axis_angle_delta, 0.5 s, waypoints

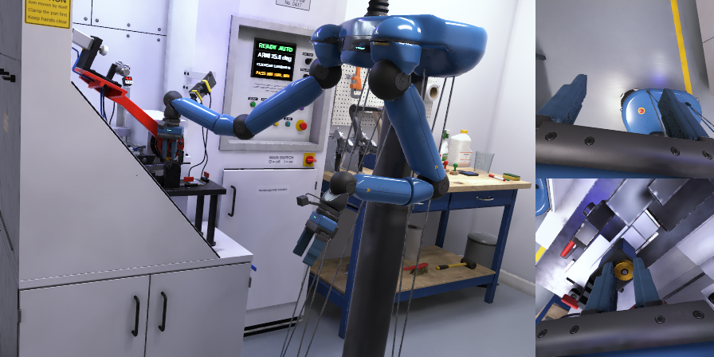R 550 -580 1066, 0 0 -100, 94 -35 0, 24. L 273 241 965, 42 6 -90, -12 -99 -12, 94. Base. Camera 823 1468 1457, -32 -92 -21, -95 30 11

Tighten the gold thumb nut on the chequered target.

right position: 0.0 0.0 0.0; rotation: 0.00 0.00 -1.00 60.6; gripper: 3.4
left position: 0.0 0.0 0.0
base: 0.0 0.0 0.0
